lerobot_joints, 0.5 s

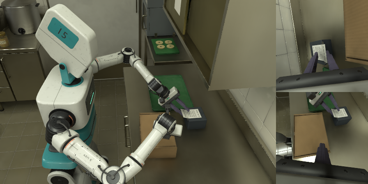R joints 73 37 -59 92 -90 83 -26, 532 -85 998, 12 50 -86, 97 -24 0, 0. L joints 88 39 -99 99 -136 57 -11, 653 155 945, 71 -8 -69, -70 -9 -71, 34. Torso joints 359. Base. Camera 399 -917 1916, -2 79 -61, 100 2 0
{"right_j1.pos": 73.2, "right_j2.pos": 37.0, "right_j3.pos": -59.1, "right_j4.pos": 92.0, "right_j5.pos": -89.8, "right_j6.pos": 82.7, "right_j7.pos": -25.7, "right_grip.pos": 0, "left_j1.pos": 88.5, "left_j2.pos": 39.3, "left_j3.pos": -98.6, "left_j4.pos": 98.7, "left_j5.pos": -135.6, "left_j6.pos": 57.4, "left_j7.pos": -10.7, "left_grip.pos": 27, "t1.pos": 359.5, "forward.pos": 0.0, "left.pos": 0.0, "turn_left.pos": 0.0}

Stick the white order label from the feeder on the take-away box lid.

{"right_j1.pos": 73.2, "right_j2.pos": 37.0, "right_j3.pos": -59.1, "right_j4.pos": 92.0, "right_j5.pos": -89.8, "right_j6.pos": 82.7, "right_j7.pos": -25.7, "right_grip.pos": 0, "left_j1.pos": 88.6, "left_j2.pos": 39.3, "left_j3.pos": -98.4, "left_j4.pos": 98.7, "left_j5.pos": -135.4, "left_j6.pos": 57.5, "left_j7.pos": -10.9, "left_grip.pos": 0, "t1.pos": 359.5, "forward.pos": 0.0, "left.pos": 0.0, "turn_left.pos": 0.0}
